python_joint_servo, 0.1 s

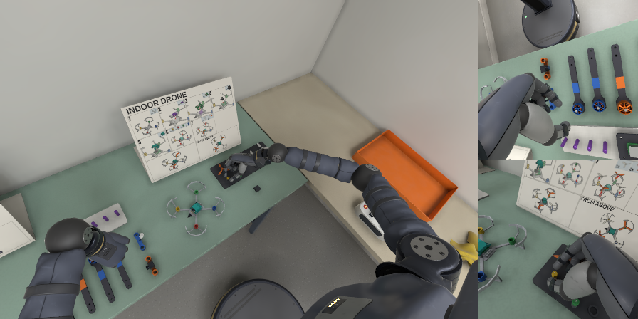R joints 53 45 -67 85 82 -36 24, 606 -137 32, -11 53 -84, 97 25 2, 6, tips 15 31 125, 16 62 125, 6 44 75, -10 40 66, -22 39 60. L joints 85 55 -87 86 95 -83 -125, 578 329 122, 56 12 -82, 72 42 55, 16, tips 15 -25 124, 15 -69 126, 7 -43 74, -10 -40 66, -21 -39 59. Torso joints 719. Base. Camera 303 214 845, 35 -44 -83, -61 -78 16
right.servo_j([0.926, 0.787, -1.165, 1.487, 1.431, -0.636, 0.415])
right.gripper.move(0.006)
right.move_thumb(0.015, 0.031, 0.125)
right.move_index(0.016, 0.062, 0.125)
right.move_middle(0.006, 0.044, 0.075)
right.move_ring(-0.010, 0.040, 0.066)
right.move_little(-0.022, 0.039, 0.060)
left.servo_j([1.478, 0.953, -1.516, 1.507, 1.649, -1.453, -2.176])
left.gripper.move(0.016)
left.move_thumb(0.015, -0.025, 0.124)
left.move_index(0.015, -0.069, 0.126)
left.move_middle(0.007, -0.043, 0.074)
left.move_ring(-0.010, -0.040, 0.066)
left.move_little(-0.021, -0.039, 0.059)
torso.move(0.719)
base.move(0.000, 0.000, 0.000)

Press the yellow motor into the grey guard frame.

right.servo_j([0.922, 0.785, -1.166, 1.484, 1.430, -0.631, 0.412])
right.gripper.move(0.007)
right.move_index(0.016, 0.063, 0.125)
right.move_middle(0.006, 0.044, 0.074)
right.move_ring(-0.010, 0.040, 0.067)
right.move_little(-0.021, 0.039, 0.060)
left.gripper.move(0.015)
left.move_index(0.015, -0.068, 0.126)
left.move_ring(-0.010, -0.041, 0.066)
